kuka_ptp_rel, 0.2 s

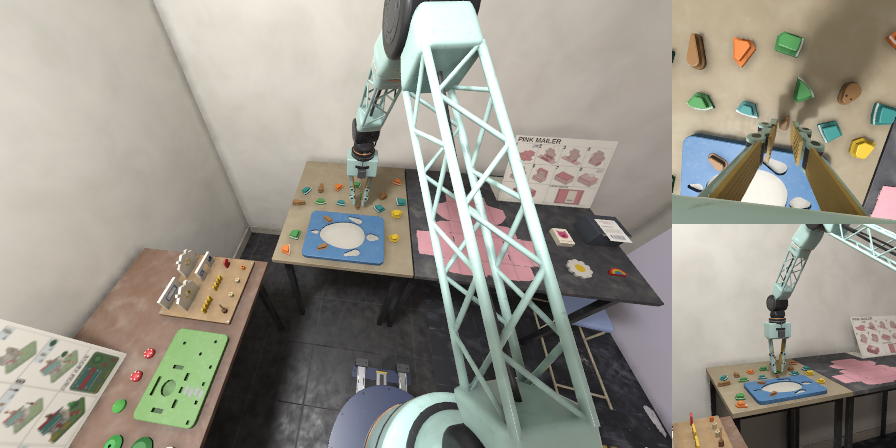R joints -15 56 89 0 35 12, 873 227 815, 0 0 -100, 6 -100 0, 27. Torso joints 156. Base. Camera 57 220 1582, 65 9 -76, 14 -99 0

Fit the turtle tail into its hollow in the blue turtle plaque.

PTP_REL {A1 -0.02, A2 0.45, A3 -0.03, A4 0.03, A5 -0.39, A6 0.25}
